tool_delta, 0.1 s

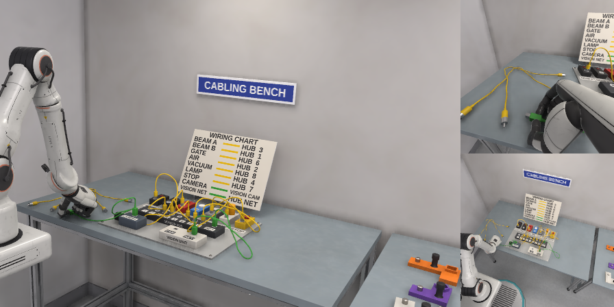R -599 674 1690, -42 86 30, 58 0 82, 1, tips 25 50 154, 26 81 156, 9 62 93, -14 58 84, -30 58 75. Base. Camera 671, 1 22 97, 100 -6 0

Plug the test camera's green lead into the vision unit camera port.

R506499490500500500499t502522489i504480488m500501497r499501498l500501498 B500500500
